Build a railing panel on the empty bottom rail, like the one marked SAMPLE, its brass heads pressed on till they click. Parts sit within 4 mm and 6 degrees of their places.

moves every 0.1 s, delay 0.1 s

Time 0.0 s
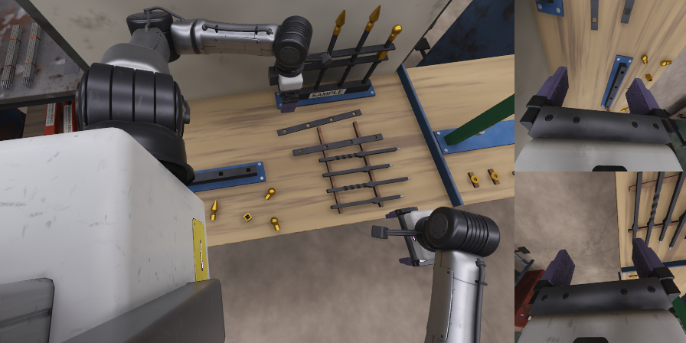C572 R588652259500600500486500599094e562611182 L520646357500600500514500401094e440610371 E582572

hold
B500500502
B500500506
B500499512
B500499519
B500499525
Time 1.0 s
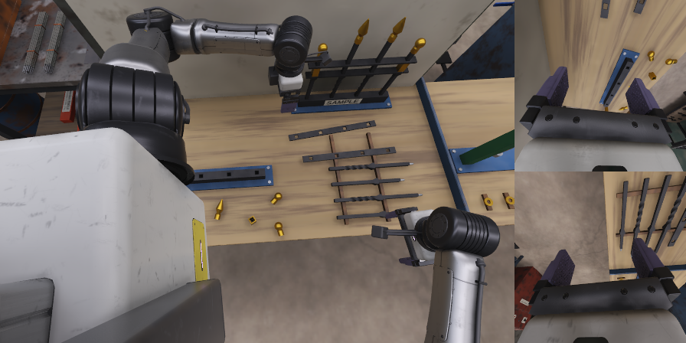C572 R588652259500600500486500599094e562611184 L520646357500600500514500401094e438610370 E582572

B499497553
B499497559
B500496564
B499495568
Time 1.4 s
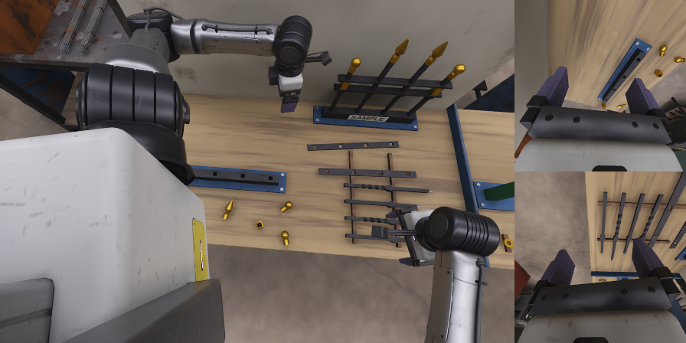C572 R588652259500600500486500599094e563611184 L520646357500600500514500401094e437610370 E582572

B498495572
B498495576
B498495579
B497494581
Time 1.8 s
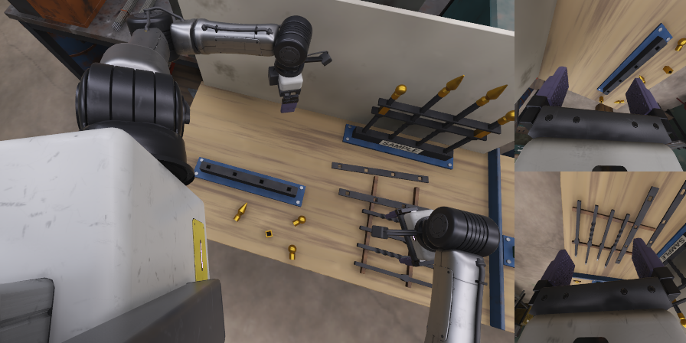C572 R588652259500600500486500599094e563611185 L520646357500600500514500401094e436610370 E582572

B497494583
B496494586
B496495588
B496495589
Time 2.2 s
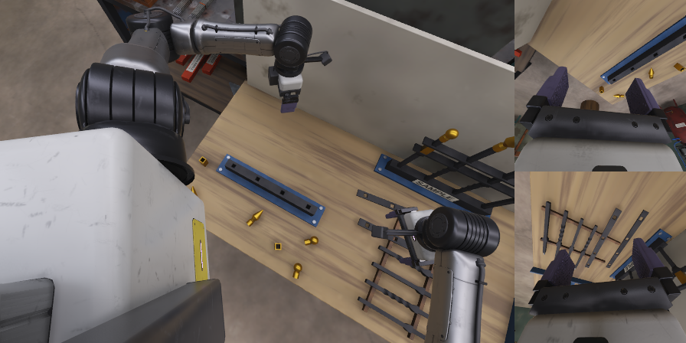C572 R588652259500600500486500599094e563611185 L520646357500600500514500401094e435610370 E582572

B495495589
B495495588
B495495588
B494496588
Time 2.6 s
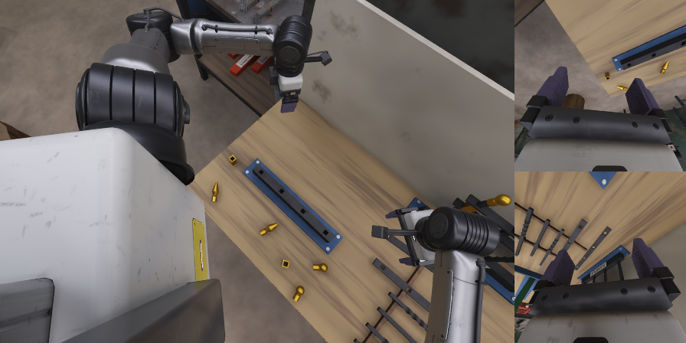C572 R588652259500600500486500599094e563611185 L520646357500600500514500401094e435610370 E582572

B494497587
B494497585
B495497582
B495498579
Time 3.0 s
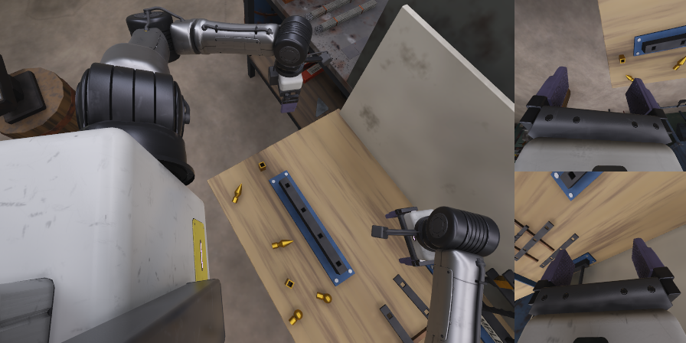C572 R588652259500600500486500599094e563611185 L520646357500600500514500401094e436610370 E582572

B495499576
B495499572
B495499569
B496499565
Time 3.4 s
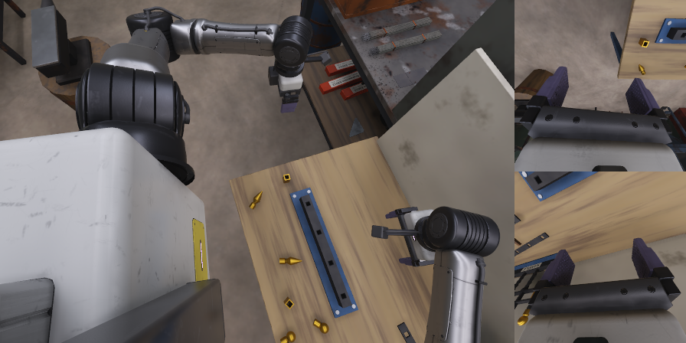C572 R588652259500600500486500599094e562611185 L520646357500600500514500401094e436610370 E582572

B496500560
B497500555
B497500549
B498500544
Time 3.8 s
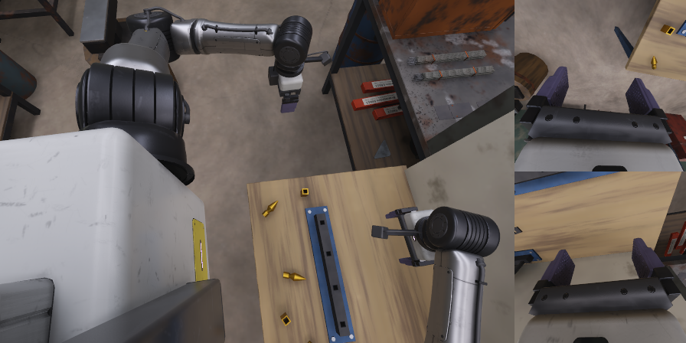C572 R588652259500600500486500599094e562611184 L520646357500600500514500401094e438610370 E582572

B498500538
B498500533
B498500527
B499500520
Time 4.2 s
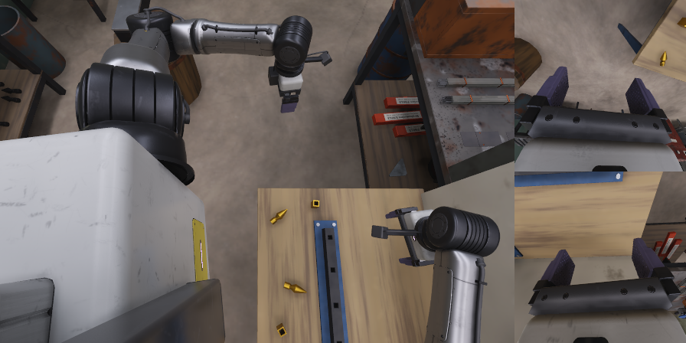C572 R588652259500600500486500599094e562611183 L520646357500600500514500401094e439610371 E582572

B500500514
B500500507
hold
hold
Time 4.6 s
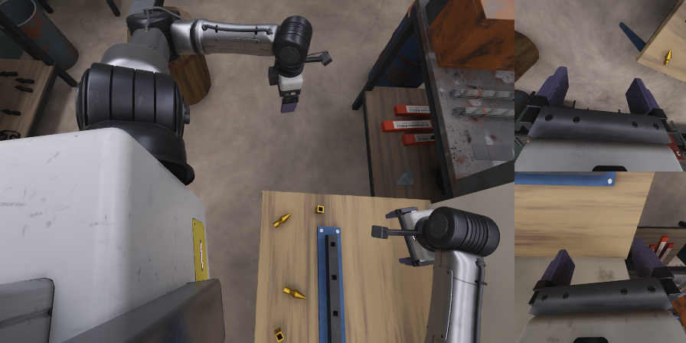C572 R588652259500600500486500599094e561611182 L520646357500600500514500401094e440610371 E582572

hold
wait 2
E499505
E489505
E470504
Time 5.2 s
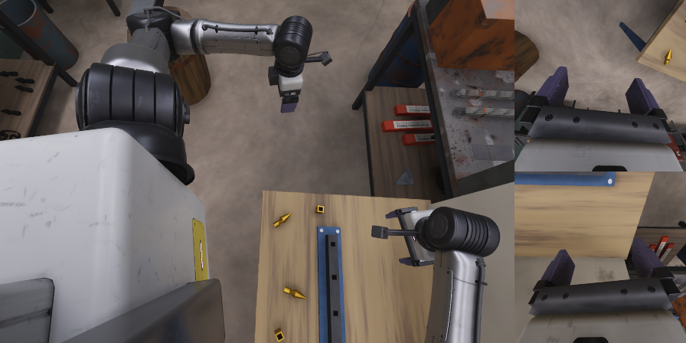C572 R588652259500600500486500599094e562611182 L520646357500600500515500401094e440610371 E582572

E444504
E416502
E390501
E367499
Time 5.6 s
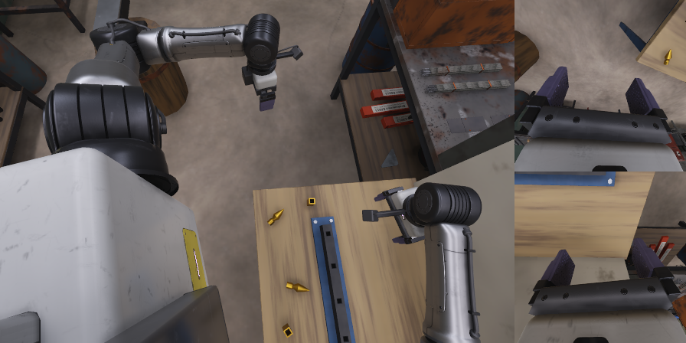C572 R583652275500600500468500595094e571611194 L498646359500600500532500405094e417610357 E571572

E348498
E333496
E323495
E320494
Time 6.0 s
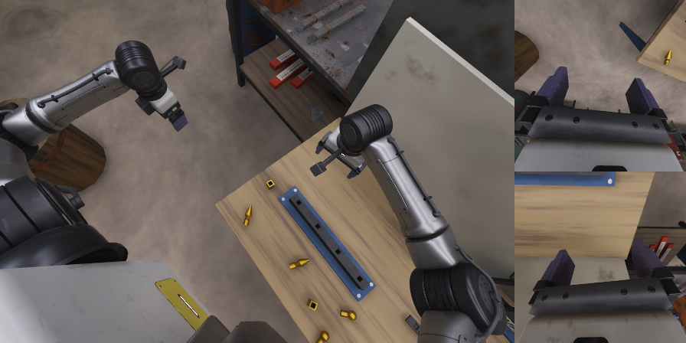C571 R548652314500600500420500560094e583611241 L430646336500600500580500440094e364610289 E537571

E322494
E329494
E341494
E359495
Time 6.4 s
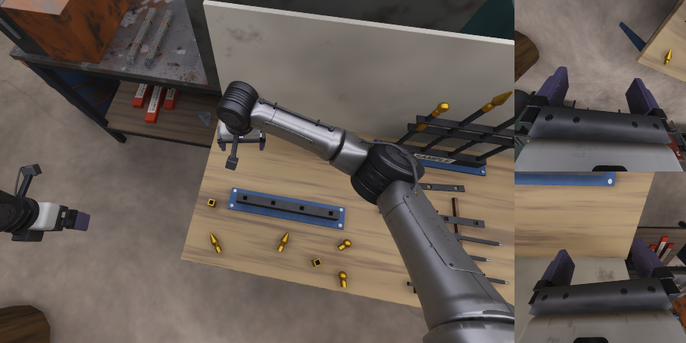C570 R483652325500600500401500489094e559611296 L383647260500600500599500511094e366610181 E494570

E381496
E407497
E435498
hold
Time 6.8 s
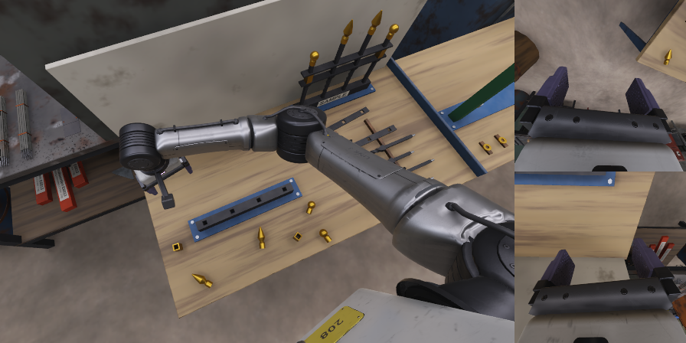C569 R440652302500600500421500439094e520612317 L388647195500600500579500561094e415611119 E462569

hold
hold
hold
hold
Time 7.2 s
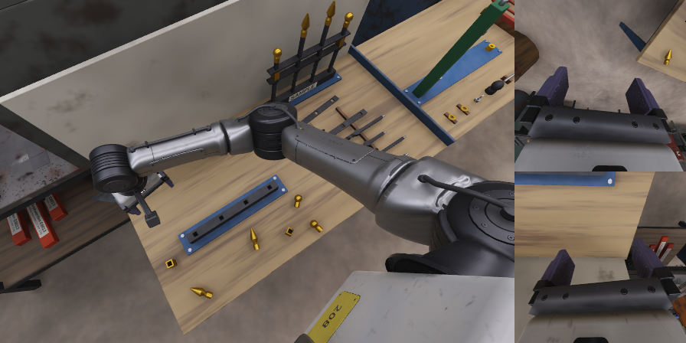C569 R432652294500600500429500429094e510612319 L394647181500600500571500571094e431611109 E455569

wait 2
R501493502499500500460
R504486505498501500460
R509477511493504501460
R515473515488506502460
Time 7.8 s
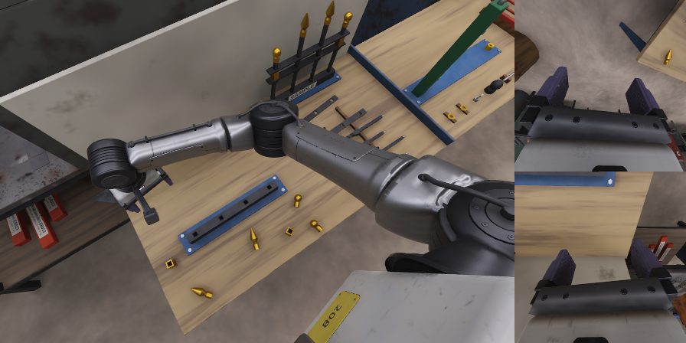C569 R434647296499600496428496431082e512611321 L394647181500600500571500571094e431611109 E455569

R520471520485506504460
R523472522483504505467
R527473525482502507500
R531475527483500508500
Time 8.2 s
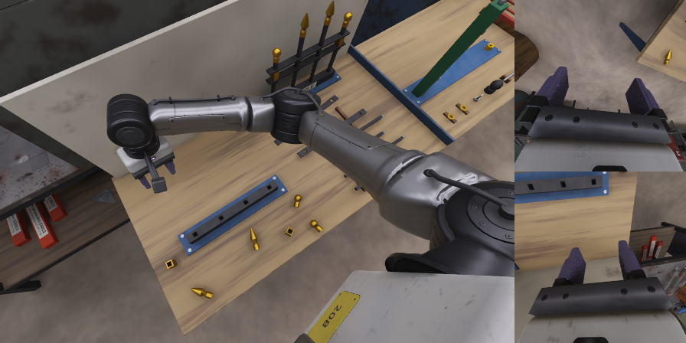C569 R442636304493597476424479438050e521611328 L394647181500600500571500571094e431611109 E455569

R536479529485498510500
R538482529486496512500
R541487528488495513500
R543492528489493514500
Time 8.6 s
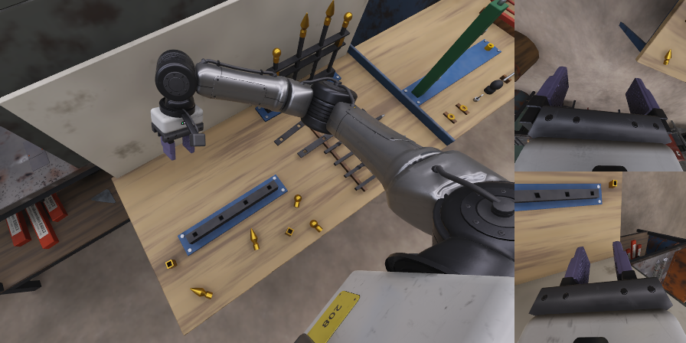C569 R457628316479587455432454443040e541613335 L394647181500600500571500571094e431611109 E455569

R546497527492492515500
R547501526494492515500
R548506523496492515500
R548509521498492515500
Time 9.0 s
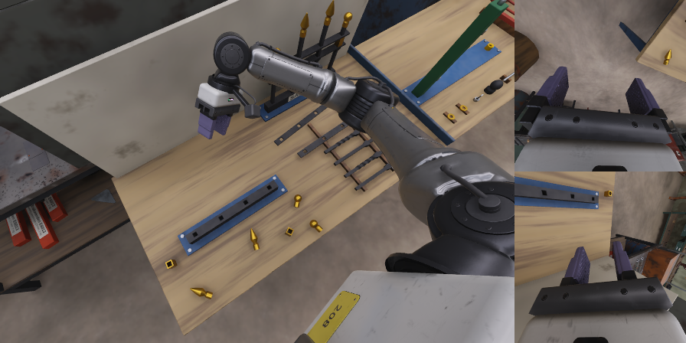C569 R476627327467576443450435442040e565615337 L394647181500600500571500571094e431611109 E455569

R548513520500491514500
R548516519502491514500
R548518518504491513500
R549521516505491511500
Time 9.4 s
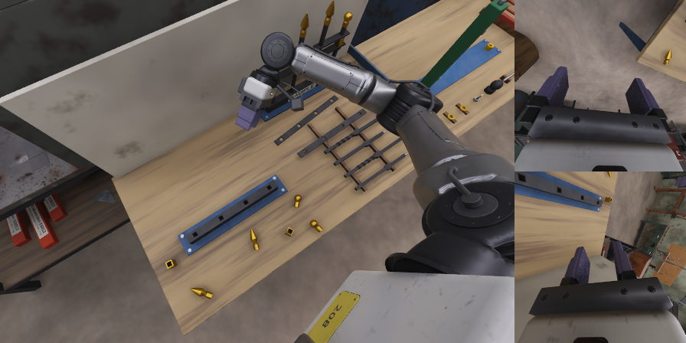C569 R499633336459568439475428436040e592614333 L394647181500600500571500571094e431611109 E455569

R548523515507490510500
R548524514508490509500
R548525513508490508500e536482490
R548526512508490507500
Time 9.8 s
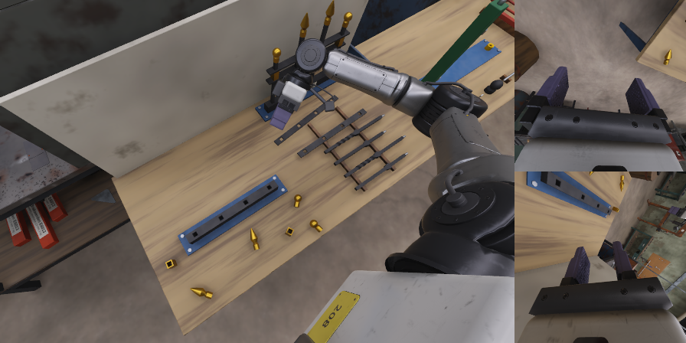C569 R516642341458568440492432427040e605610329 L394647181500600500571500571094e431611109 E455569

R548527512509490507500
R548528511510490506500
R547529510511490505500
R547529510511490505500
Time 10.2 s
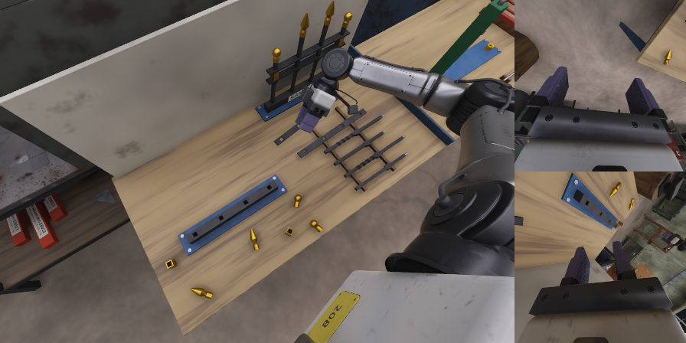C569 R539655347460573445511444418040e620601324 L394647181500600500571500571094e431611109 E455569

R547529510510490505500
R548529510510489504500
R548529510511489503500
R548529510512489502500
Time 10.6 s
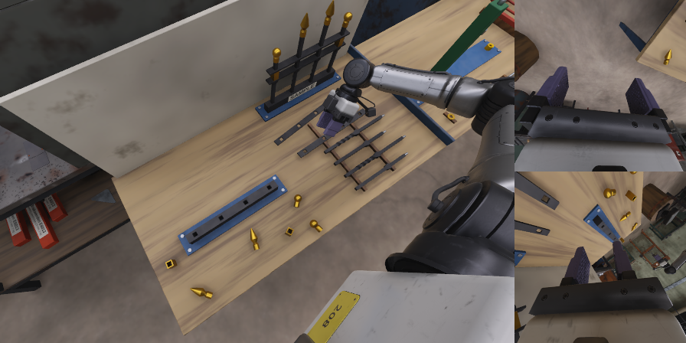C569 R559667351463578450527458414040e627596320 L394647181500600500571500571094e431611109 E455569

R548529510512490502500
R548528511513490502500
R549528511514490501500
R549528511514489500500
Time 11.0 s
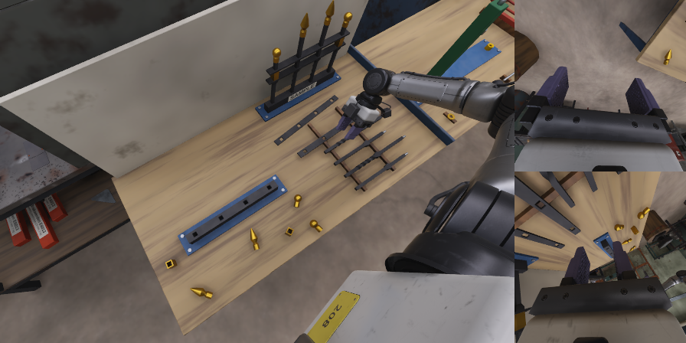C569 R579679356467586460541475412040e631595316 L394647181500600500571500571094e431611109 E455569

R547527511515489499500e507499492
R544525512516490498500
R542523512517492497500
R537521511515494497500
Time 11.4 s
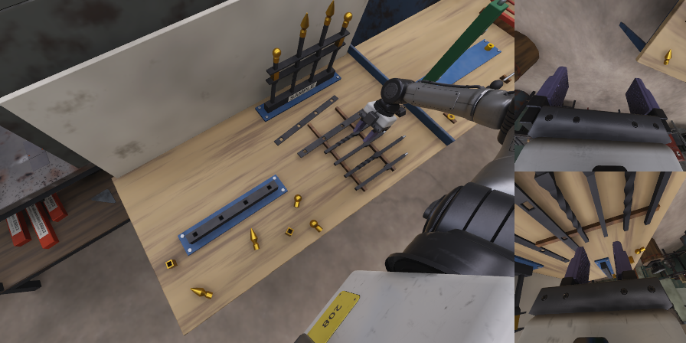C569 R598690361474593476553493415040e634595312 L394647181500600500571500571094e431611109 E455569

R527517508511496497500
R516513506
R506507503502500499500
hold
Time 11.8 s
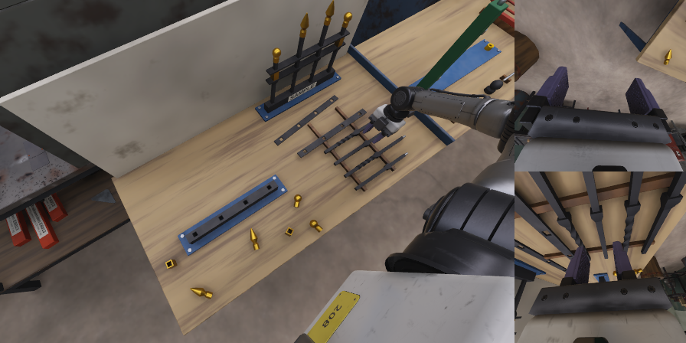C569 R606695363477596484556500417040e634598310 L394647181500600500571500571094e431611109 E455569

R500500500
hold
R500501500
R500505500e500505500 L500505500e500505500
R500512500e500511500 L500512500e500512500
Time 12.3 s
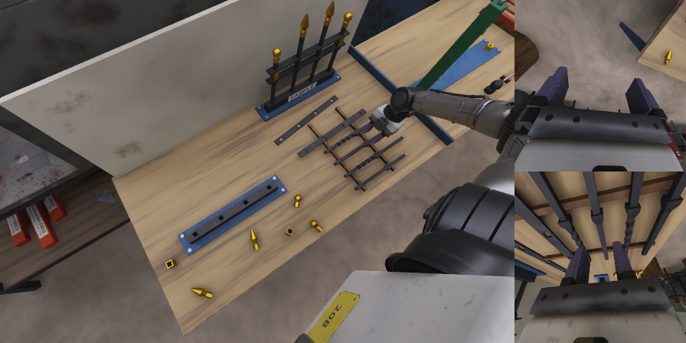C569 R606695363477596485556500417040e634599310 L394647181500600500571500571094e431611109 E455569

R500516499e500515500 L500516500e500517500
R500513500e501513500 L500513500e500514500
Re501506499
hold
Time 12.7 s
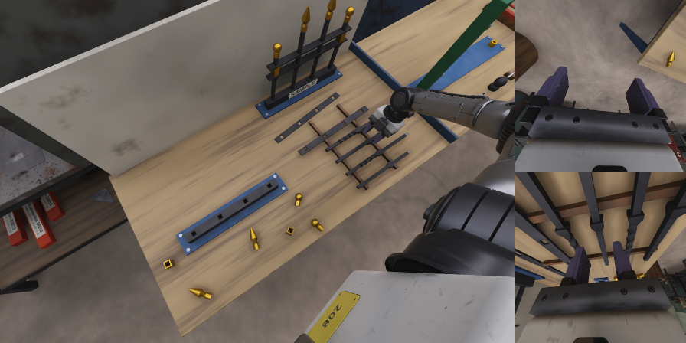C569 R606695363477596485556500417040e634598310 L394647181500600500571500571094e431611109 E455569

L500500500
hold
hold
R495503496
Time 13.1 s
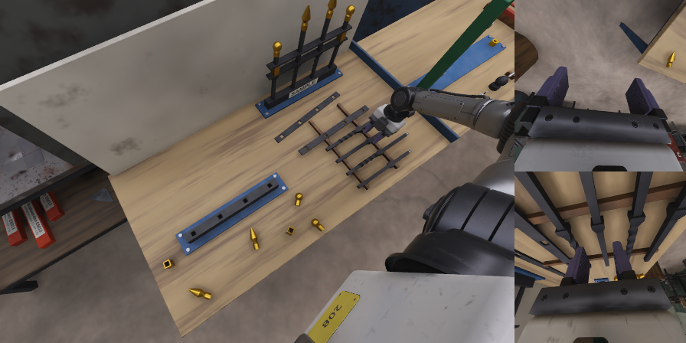C569 R606695363477596485556500417040e634598310 L394647181500600500571500571094e431611109 E455569

R490507493
R485517489
R484525489500501501500
R489527492
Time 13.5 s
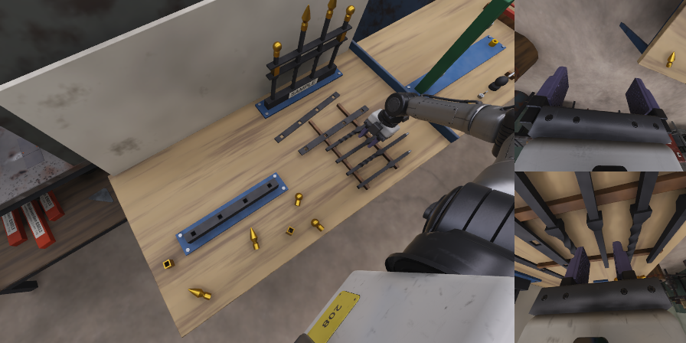C569 R601701359477596485555500417040e633603308 L394647181500600500571500571094e431611109 E455569

R496523497501500500460
R500518500
R500513500500500500500
R500508500
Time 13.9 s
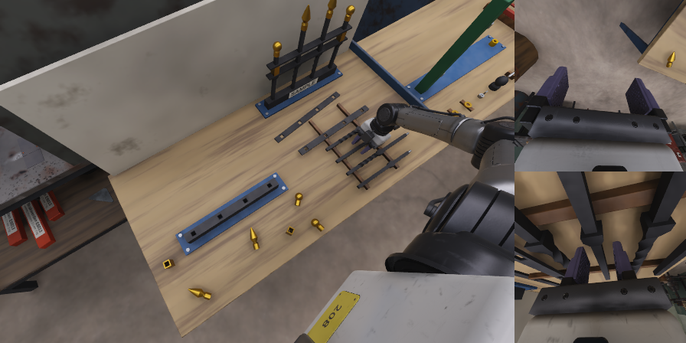C569 R600709358477596485555501417038e629611307 L394647181500600500571500571094e431611109 E455569

hold
R500500500
hold
hold
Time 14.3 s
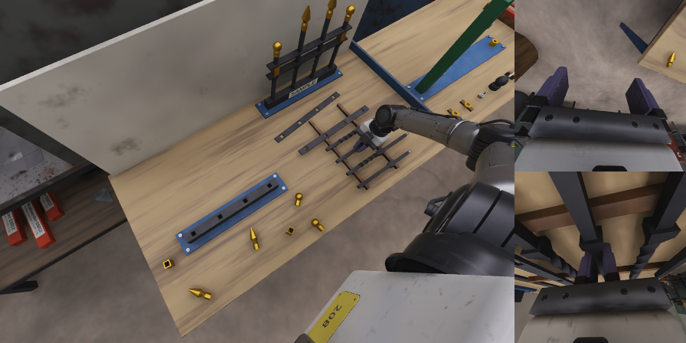C569 R600710359476596485555500417012e629612307 L394647181500600500571500571094e431611109 E455569

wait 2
R500499500
R500495500
R500489501
R501480502
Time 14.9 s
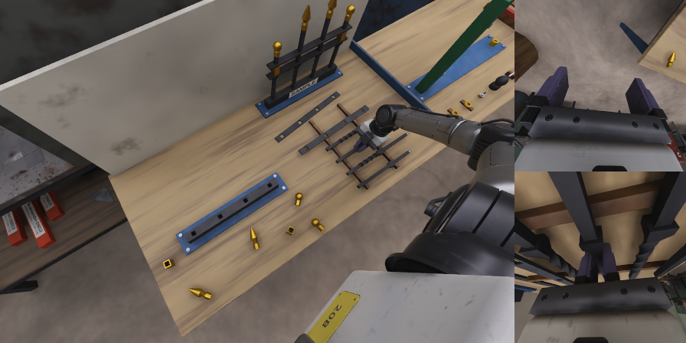C569 R600708358476596485555500417012e630610307 L394647181500600500571500571094e431611109 E455569

R501474502
R501476501e510474506
R500483500
R500491500
